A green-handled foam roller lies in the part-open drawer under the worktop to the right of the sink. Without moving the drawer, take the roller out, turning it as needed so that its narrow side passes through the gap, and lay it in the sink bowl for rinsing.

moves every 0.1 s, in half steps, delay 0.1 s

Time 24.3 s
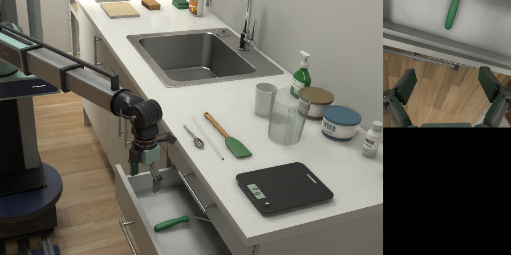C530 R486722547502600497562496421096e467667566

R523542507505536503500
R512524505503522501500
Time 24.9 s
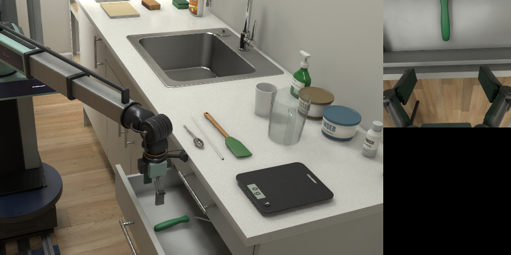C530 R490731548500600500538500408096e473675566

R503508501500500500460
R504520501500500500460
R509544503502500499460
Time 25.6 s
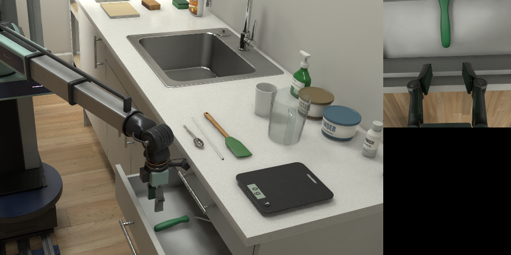C530 R493742549501600500538500408050e474684566

R506600506
R503582503
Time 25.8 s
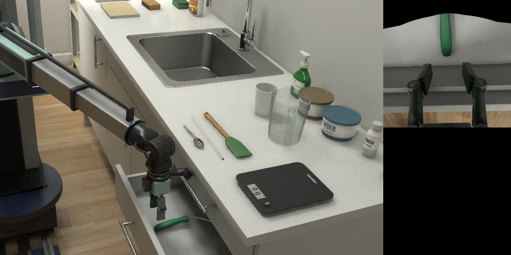C530 R494751550501600500538500408050e476693567

R508564504
R515546508501500502500
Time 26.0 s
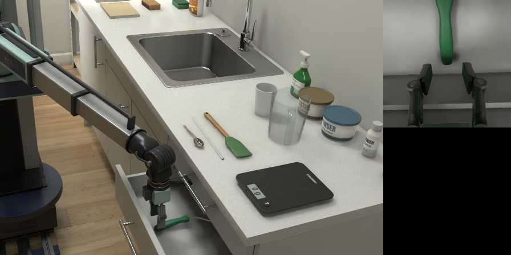C530 R495759551501600500538500408050e476700567

R519532509
R519522509
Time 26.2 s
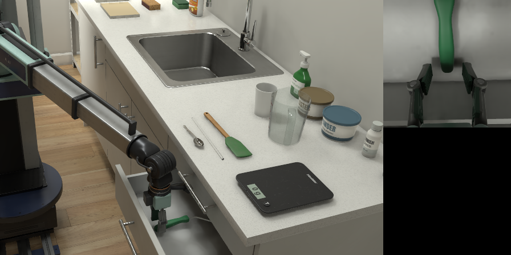C530 R496764551501600501538500408050e477704568

R517516507
hold
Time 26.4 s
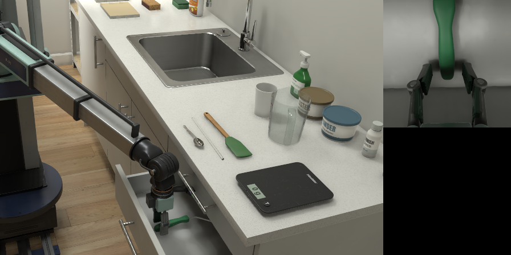C530 R497766552500600501538501408050e479706568

R505504503
hold
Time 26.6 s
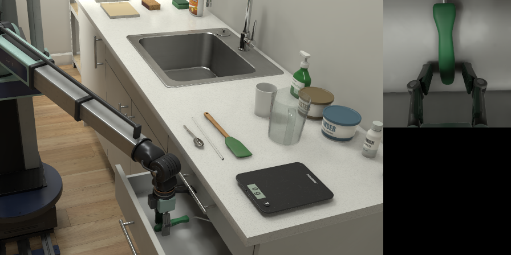C530 R499767552500600501538501408050e480707569

hold
R500500500500500500460
R500500500500500500460
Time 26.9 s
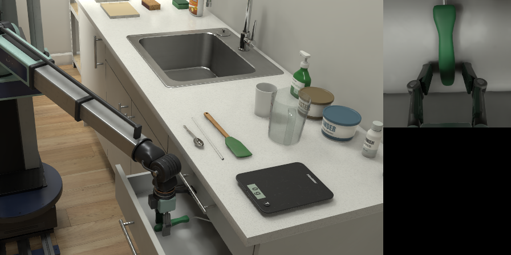C530 R499767553500600501538501408050e480707569

R500500500500500500460
R500500500500500500467
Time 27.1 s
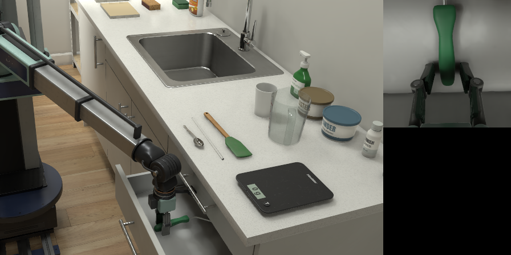C530 R499767553500600501538501408032e480707569

hold
hold
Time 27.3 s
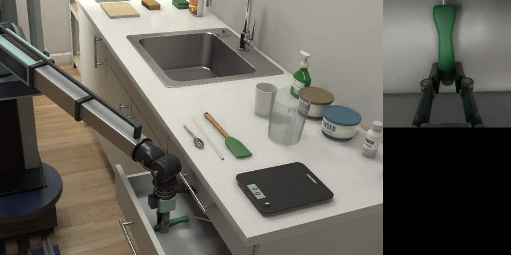C530 R499767553500600501538501408021e480707569

R500494500500502500500
R497484499499504498500
R495476497501510496500
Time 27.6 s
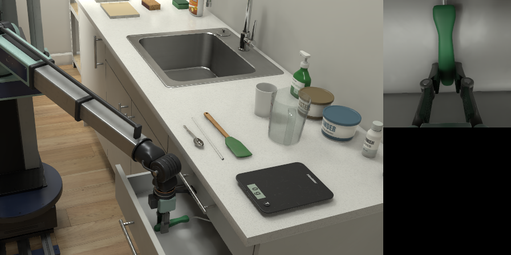C530 R499766552500600500537500407021e480706569

R492470496502520493500
R490472495506530492500
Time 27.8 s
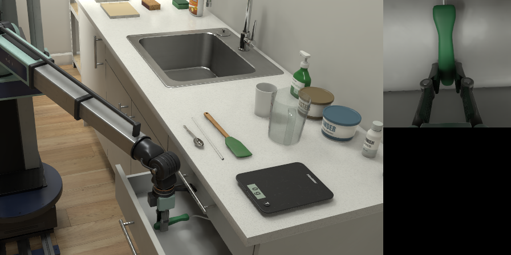C530 R498764552501600501535500406021e480705569

R490474495506538492500
R492480496506542494500
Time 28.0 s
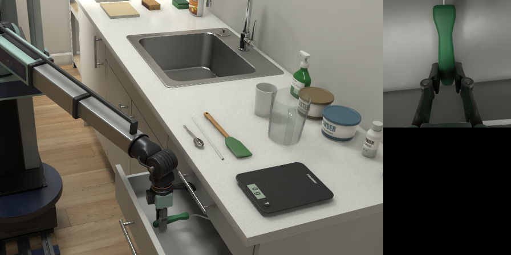C530 R497762552504600502525501403021e478703568

R497482497506544494500
R502486499505544496500
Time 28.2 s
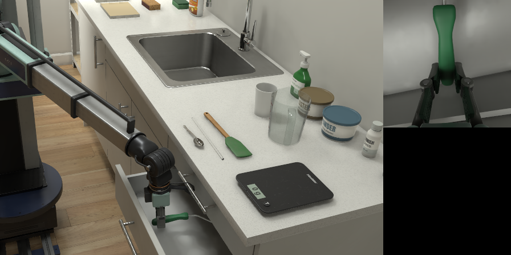C530 R497760552506600503513502401021e476701567

R504486501504546499500
R507490502504546501500
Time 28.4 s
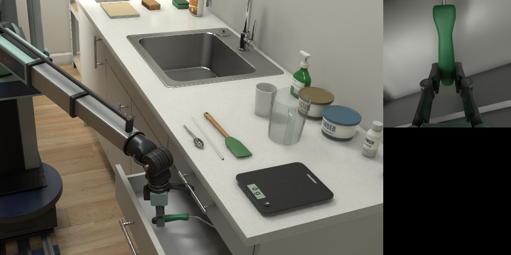C530 R497759551508600504499504400021e475700566

R508490504505546503500
R507492502505544503500
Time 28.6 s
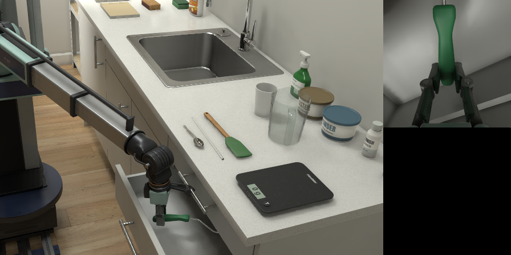C530 R498758552508600504485505401021e475699567

R507492502503544503500
R504492501503544501500
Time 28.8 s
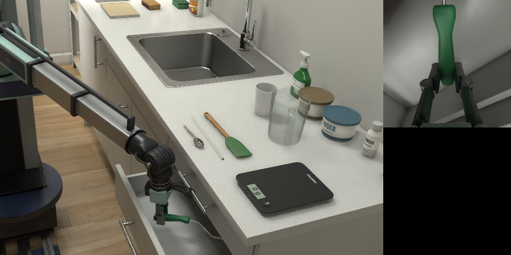C530 R498757552507600504469506405021e476698567

R503494501503546501500
R498494501503546501500
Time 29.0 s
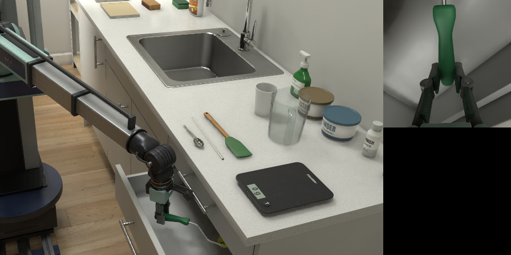C530 R499756552507600504459507409021e476698567

R498494501503546503500
R496494501503544503500
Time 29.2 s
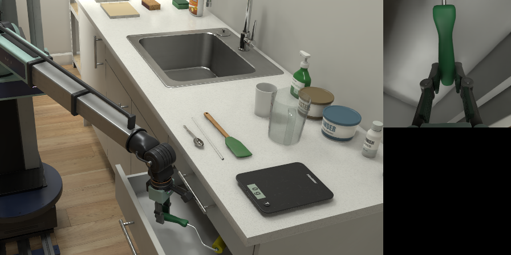C530 R499756552507600504447507416021e476697567

R496494499505544503500
R494492500503546501500
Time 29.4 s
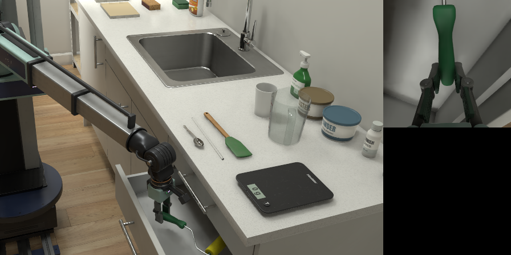C530 R498756552507600504436507424021e476697567

R492484500502546499500
R490468501497544497500
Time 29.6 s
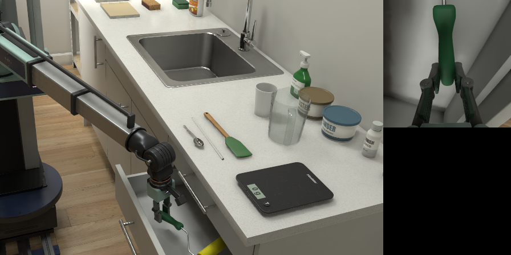C530 R498755552507600504426508433021e476696567

R488444502493540490500
R487420504486534483500
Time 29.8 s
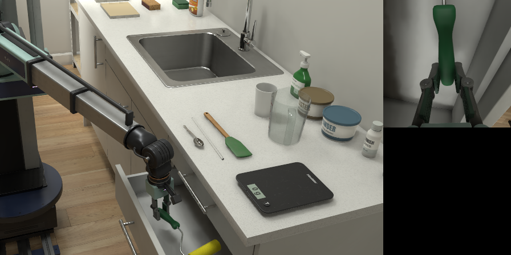C530 R497751552509600501416508446021e473692569

R486398509480528475500
R483384514474520470500
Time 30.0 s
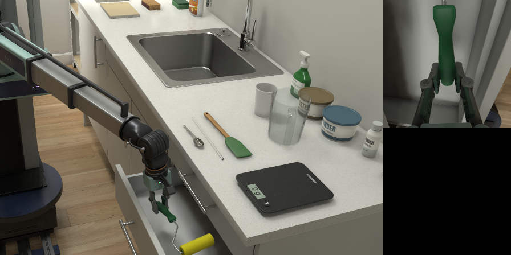C530 R496745552514599497413510452021e471689570

R481376521471514469500
R479372527471512467500
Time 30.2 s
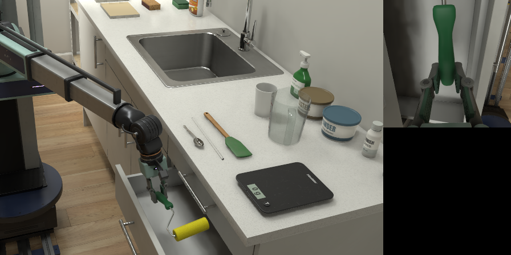C530 R494732554524596485411516457021e462677580

R479372534469510468500
R480372538468508466500
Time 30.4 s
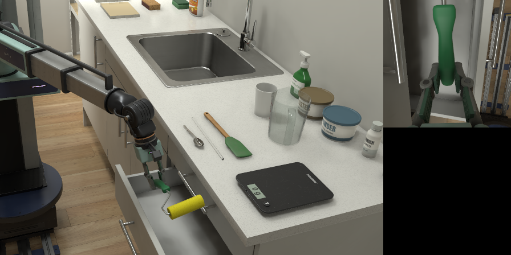C530 R493723556530593479411519458021e459673583

R483372539469506468500
R483378539469504470500
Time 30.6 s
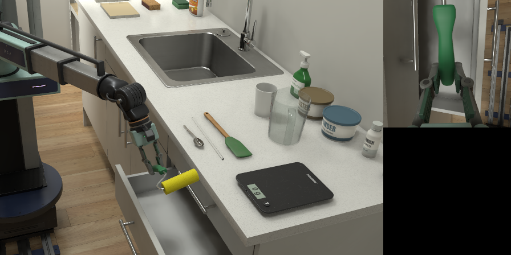C530 R491712560539587469412524458021e452666592

R487388538473502473500
R489410533478502478500
